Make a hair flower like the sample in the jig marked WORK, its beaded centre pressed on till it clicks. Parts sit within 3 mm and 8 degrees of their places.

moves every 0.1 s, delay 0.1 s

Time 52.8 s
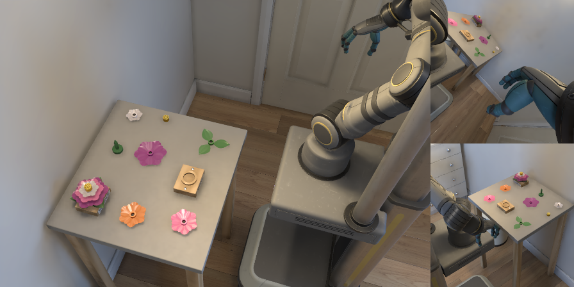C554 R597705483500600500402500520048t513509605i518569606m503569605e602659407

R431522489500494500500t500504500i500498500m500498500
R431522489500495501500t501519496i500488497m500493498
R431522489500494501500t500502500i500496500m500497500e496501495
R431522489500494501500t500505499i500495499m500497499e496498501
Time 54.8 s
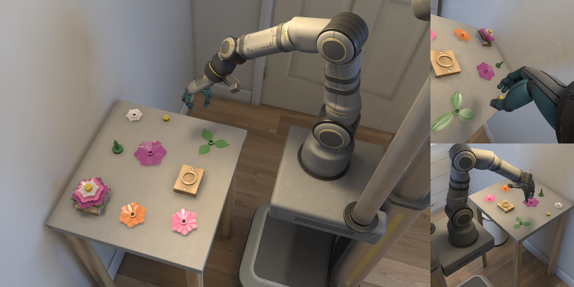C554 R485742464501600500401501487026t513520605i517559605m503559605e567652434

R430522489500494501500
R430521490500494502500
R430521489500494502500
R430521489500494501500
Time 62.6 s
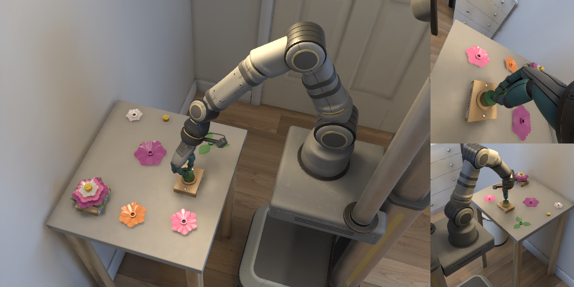C554 R479764422510599508421513440004t513530604i517547605m503545605e548658434

R502506502
R500505501
R499504500
R500504500499500501500
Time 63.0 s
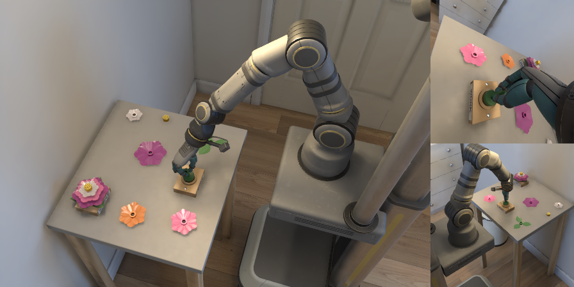C554 R480766422508600506416509447004t513530604i517547605m503545605e549658436

R501503501497500503500e499501506
R502504502495500505500
R503503503494500507500
R503504504494500507500t500505499i500496499
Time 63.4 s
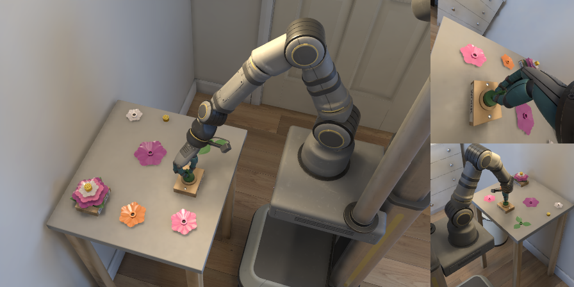C554 R480767422504600502415505447003t513530604i517547605m503544605e549659438

R502502504495500507500
Rt500504499
Re502501508
hold
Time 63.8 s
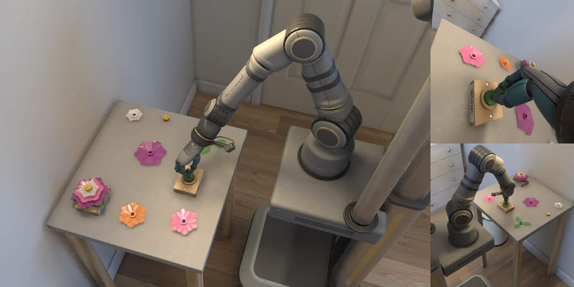C554 R481768423497600497415496447003t513530604i518547606m503545605e549659443

hold
hold
hold
Rt500502500i500498500
R500499501t501500500i500499500m500499500
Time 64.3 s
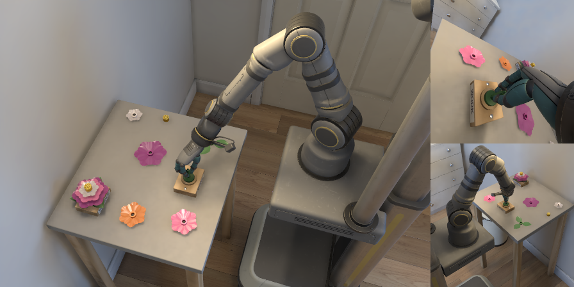C554 R481768423497600497415496447003t512530604i518547606m503545605e550660444

R500498501t500499500i500501500m500501500
R500497501t500498500i500502500m500502500
R500489501t500498500i500503500m500503500
R501481503t500497500i500503500m500504500
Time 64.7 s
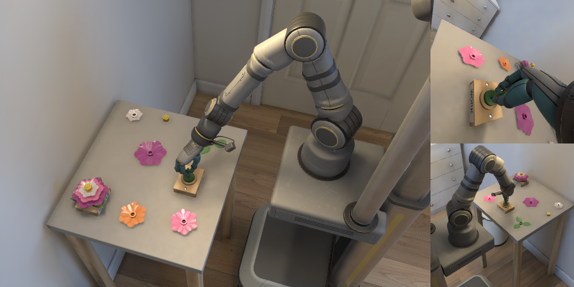C554 R481767423497600497415496447007t513528605i518548606m503546605e550659444

R506475514500497500500t500492500i500509500m500511500
R512477528500493500500i500509500m500511500
R519490543500490500500
R524506552500488499500
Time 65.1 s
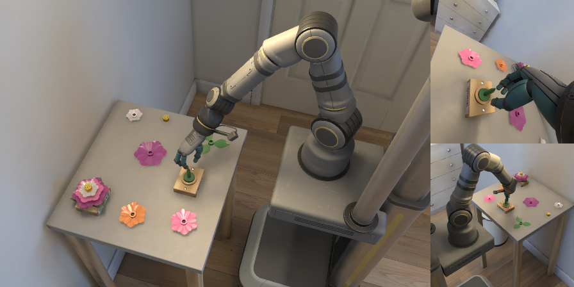C554 R483760428497600497418495443023t512521605i518556606m503556605e555656440

R526518556501487499500
R526524557501486500500
R525525555501486500500m501500500
R523525551500486500500
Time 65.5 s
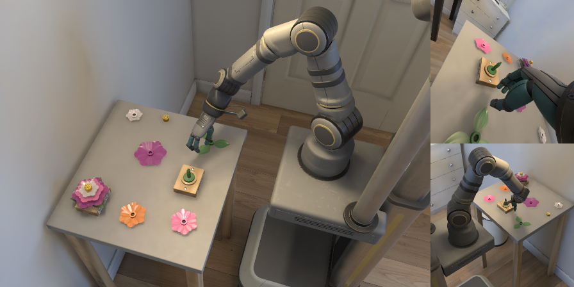C554 R491765447497600497427496432026t512520605i518558606m503559605e555658447

R518523539501488499500
R512520527501491500500
R506513514501495500500
R503507507
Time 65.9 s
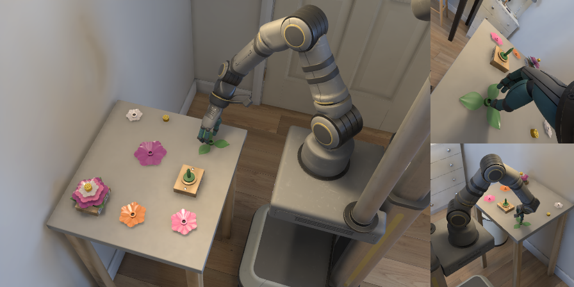C554 R497773459498600497437496423026t512520605i518558606m504559605e552664457

R501502502500499500500
hold
hold
hold
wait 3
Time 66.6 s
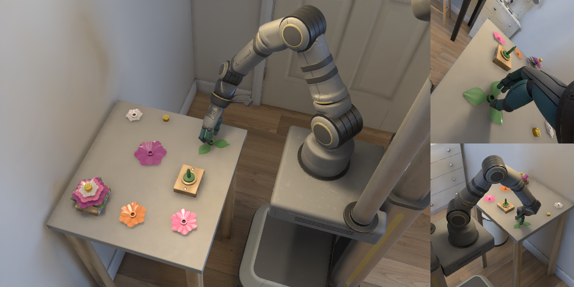C554 R497774460498600497438496422026t512520605i518558606m504559605e551665458

R499500500
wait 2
R500507500t500501500
R500514500
R500517500
R499515500
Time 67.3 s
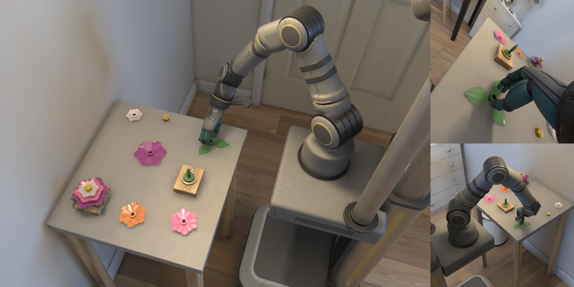C554 R497776460498600497438496422026t512520605i518558606m504559605e551666459

R500510500
hold
hold
hold
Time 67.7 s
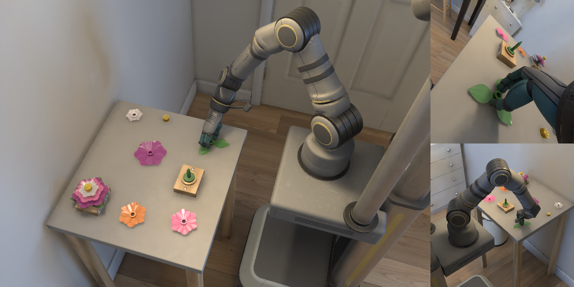C554 R497780460498600497438496422025t512520605i518558606m504558605e549669462

Rt500506500i500493500m500495500
hold
Rt500506500i500492499m500495500
Ri500491499m500495500
Rt500500499m500495500
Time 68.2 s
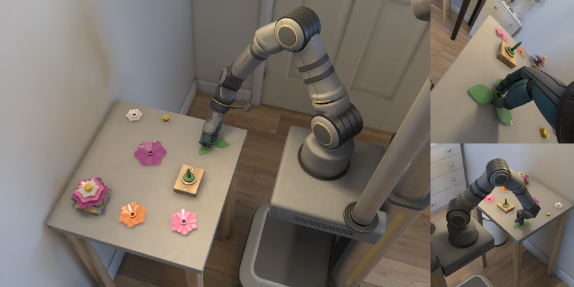C554 R497780460497600497438496422016t512525605i518553606m504554605e549669462

Ri500498499m500497500
Rt501505499i499498499m500500499
hold
R500496501
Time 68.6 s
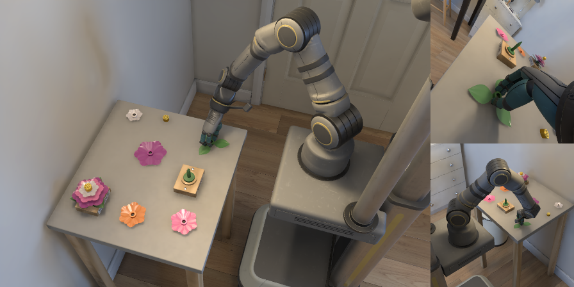C554 R497780460498600497438496422015t512524605i518551606m504551605e549669462

R499489500500502500500
R496478493500506500500
R491469481500512500500
R486462469500517500500
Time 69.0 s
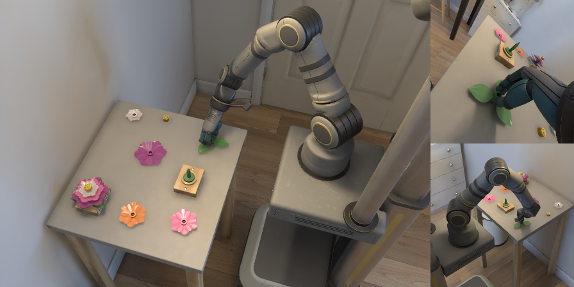C554 R497777460497600497436496423014t513526605i518552606m504553605e550667460

R482460459500520500500
R479461453500520500500
R477466448499520500500
R476475445499520500500
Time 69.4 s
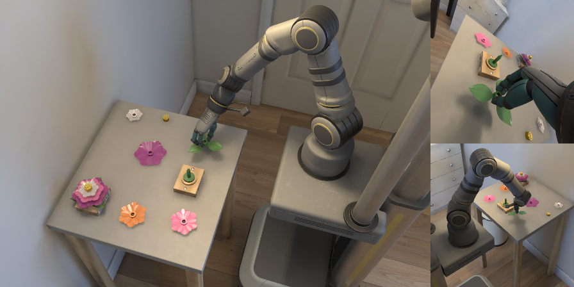C554 R492764448497600498422497438014t513526605i518552606m504553605e557658447

R475485444499521500500
R478493450500519500500
R482497460500515500500t499503499i500497499
R488499474500510500500
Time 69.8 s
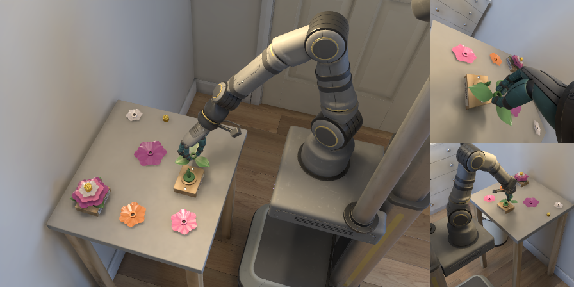C554 R483758429497600499409497458014t513526605i518552606m504553605e560654437

R493499486
hold
hold
hold
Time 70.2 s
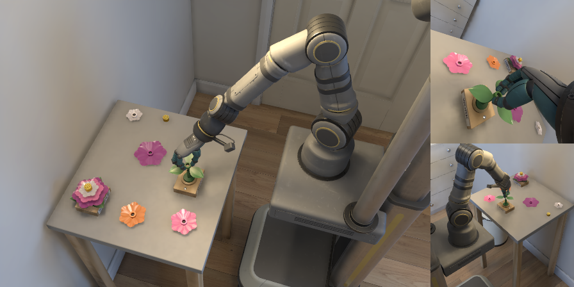C554 R480757422497600499406497466014t512526605i518551606m504553605e559654435

R500500501
hold
R500500501500501500500
hold
hold
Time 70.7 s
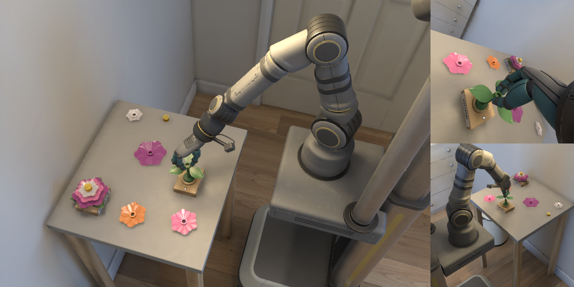C554 R480757422497600499406497466013t512526605i518551606m504553605e559654435

hold
R501503501496500501500
R501506501493501503500
R501508502492502504500
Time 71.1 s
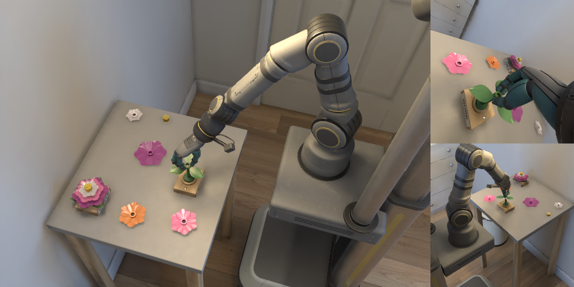C554 R481758422497600498406496467013t512526605i518551606m504553605e559654435

R500507503493502504500t501503499
R500507502
R500507502
R500507501
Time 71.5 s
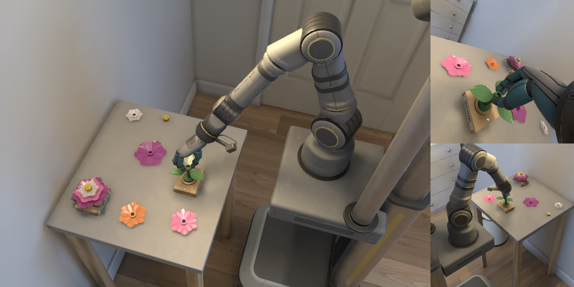C554 R481760423493599490405490469013t512526604i518551606m504553605e557655438

R500507501
R500507500
R500507500
R500508500
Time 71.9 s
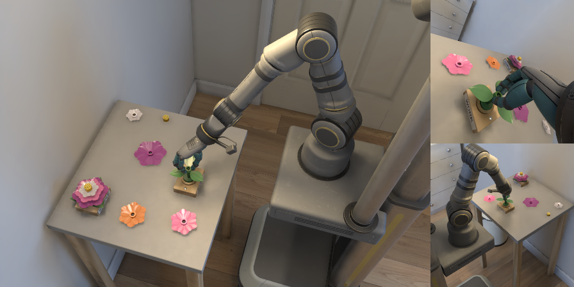C554 R481763423492599490406490469013t512526604i518551606m504552605e555656439

R500510501
R500512501
R500513501
R500513501
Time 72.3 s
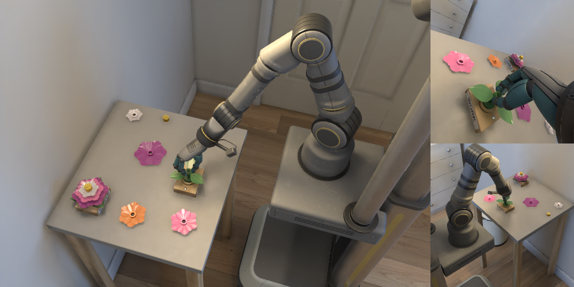C554 R481766423492599490406489469013t512526604i518551606m504552605e552657440

R500513500
R499510500
R499507500
R500504501500502500500
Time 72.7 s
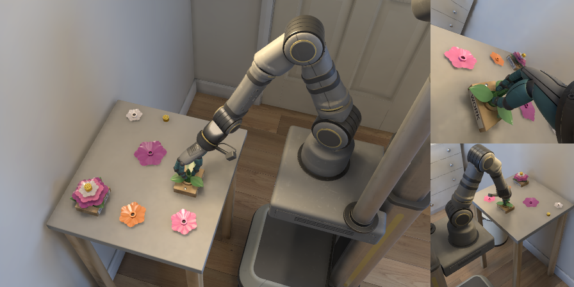C554 R481770423492599490406489469013t512526604i518551606m504552605e548659441

R500502501500505500500
R500500500500508500500
R500500500500509500500
hold
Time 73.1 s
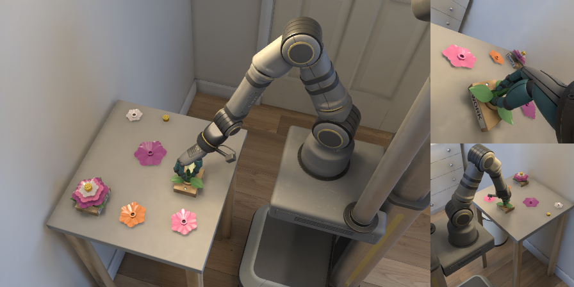C554 R481771423492599490404489473013t512526604i518551606m504552605e548660439

hold
hold
hold
hold
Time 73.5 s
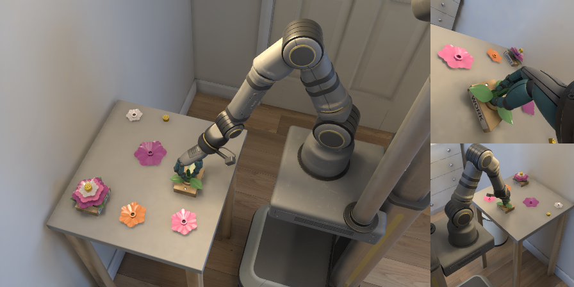C554 R481771422491599491403489478013t512526604i518551606m504552605e548659438

Rt501502500i500499500
R500497501t500499500i500501500e501498495
R500491501m500501500e507495492
R499482501500501500500t500498500i500502500m500502500
R495471504500503500500t500498500i500502500m500503500
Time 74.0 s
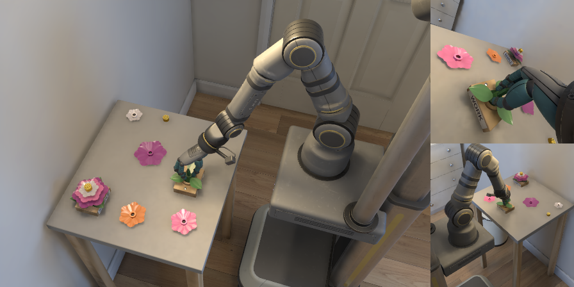C554 R481770423491599491403489478015t512525604i518552606m504553605e548659436

R488464509500507499500t500497500i500503500m500504500
R476470520501513498500t500492500i500510500m500509500
R464482530502519497500t500487500i500515500m500513501
R457499536502522497500t501483500i500518499m500517500
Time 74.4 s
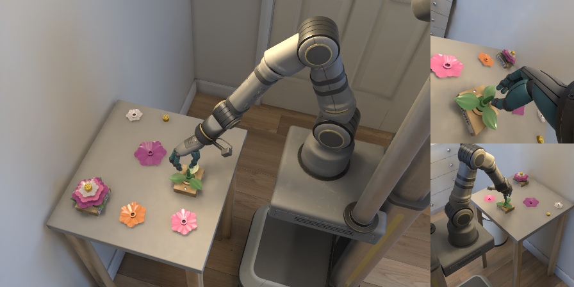C554 R477760425491599491402490485023t512521605i518556606m504557605e555655435

R455511538502524497500t501481500i500518499m500518500
R456520537503524497500t500481500i500518500m500519500
R457525536503524497500t500483498i500516499m500517500
R459527534504524497500t500489498i500510498
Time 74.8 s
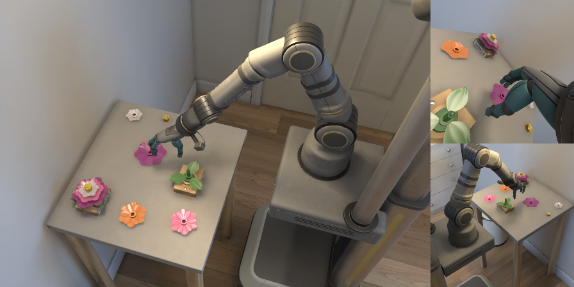C554 R463762437494600495401495511066t513500605i518579606m504579605e545660433

R463526531503523497500
R472523524503519498500
R481519516502514499500e477524486
R490513509502509499500e486515491
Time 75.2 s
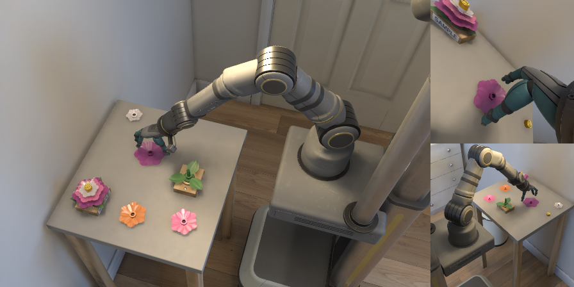C554 R451771447497600499407498536081t513490603i518586605m504589605e532670426

hold
hold
hold
hold
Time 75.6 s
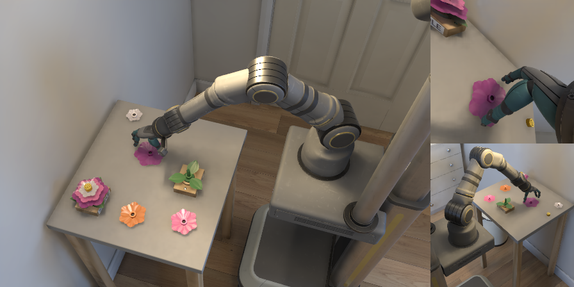C554 R448774449498600501410498543081t513489603i518585605m504590605e528673424

hold
Ri500504499
Rt500497499i500509497m500502499
Rt500489495i500516492m500509495
Rt499484490i500518489m500515490
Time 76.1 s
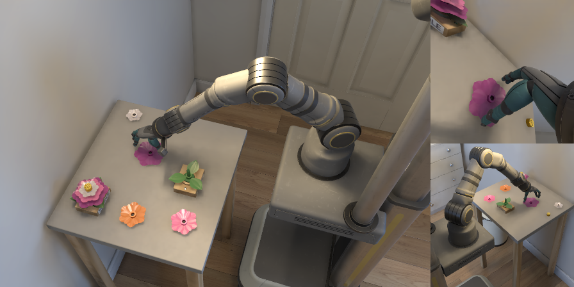C554 R448774449498600501410498543081t513489603i518588605m504590605e528674423

Rt499484488i500517487m500515489
Rt498489490i500513489m500514490
Rm500508494
Rt501497497
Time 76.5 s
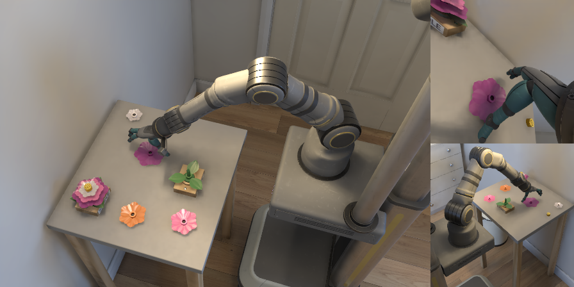C554 R448774449498600501410498543081t512471592i518607593m503606594e528674423

Ri500501499
R500502500t502503503i500495504m500496504
R500510500t501509507i500489508m500490508
R500516500t500511509i500488509m500488509
